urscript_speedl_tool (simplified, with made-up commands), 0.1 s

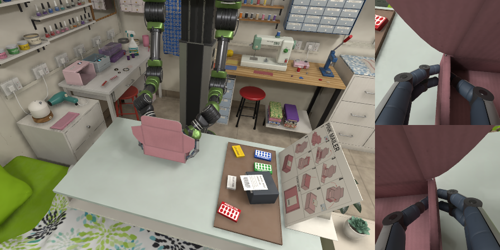R -199 765 762, -20 70 -68, -96 0 28, 4, tips 0 -15 142, 12 6 145, -12 6 143. L 13 764 700, -18 73 -66, -96 0 27, 3, tips 0 18 144, 12 -2 143, -12 -3 141. Base. Camera 1156, 1 63 78, 100 -2 0

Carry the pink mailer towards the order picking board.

right: speedl(in_tool([0.000, 0.000, 0.000, 0.00, 0.00, 0.00]), a=5)
right: rq_move(255)
right: set_thumb([0.000, 0.000, 0.000])
right: set_index([0.000, 0.000, 0.000])
right: set_middle([0.000, 0.000, 0.000])
left: speedl(in_tool([0.000, 0.000, 0.000, 0.00, 0.00, 0.00]), a=5)
left: rq_move(255)
left: set_thumb([0.000, 0.000, 0.000])
left: set_index([0.000, 0.000, 0.000])
left: set_middle([0.000, 0.000, 0.000])
set_base([0.101, 0.276, -0.18])
